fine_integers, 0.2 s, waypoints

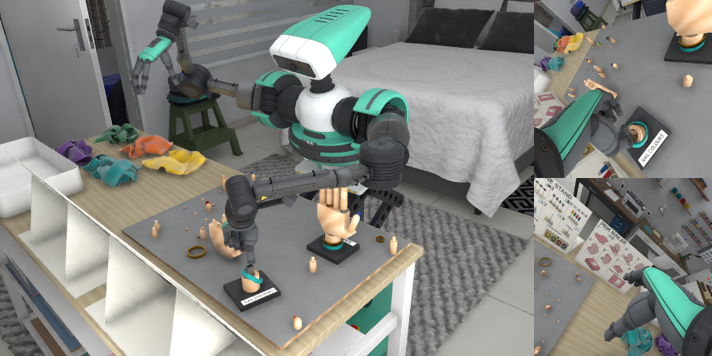R 461 -302 1192, 0 -1 -100, 100 0 0, 96, tips 15 -12 123, 21 106 124, 4 106 125, -13 107 122, -28 104 102. L 585 201 887, 10 11 -99, 56 81 15, 9, tips 18 -30 106, 18 -64 107, 7 -44 75, -10 -40 66, -21 -39 60. Base. Camera 1127 875 1512, -60 -67 -44, -72 69 -6
46134,-30168,119240,22188,22162,-77,9600,1493,-1202,12307,2112,10563,12425,394,10632,12533,-1255,10667,12163,-2815,10435,10223,58518,20066,88673,9138,29370,2140,948,1755,-2957,10608,1775,-6423,10743,661,-4388,7459,-1004,-4005,6613,-2122,-3887,5965,0,0,0

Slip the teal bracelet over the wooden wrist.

46137,-30174,119237,22188,22164,-77,9600,1492,-1200,12307,2112,10562,12425,393,10631,12533,-1256,10666,12164,-2816,10434,10224,58470,19970,88880,9198,29560,1548,968,1760,-2934,10619,1775,-6403,10743,660,-4396,7476,-1006,-4010,6594,-2089,-3874,5974,-1,-2,0
